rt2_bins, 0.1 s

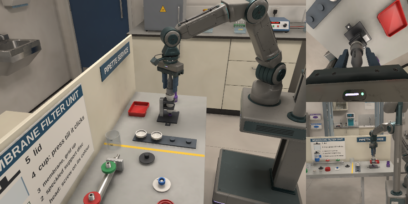R 497 332 159, 0 0 -100, 90 -43 0, 46. Camera 253 1236 612, 30 -82 -49, -95 -33 -3

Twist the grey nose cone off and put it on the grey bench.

0 128 128 128 128 129 103 147
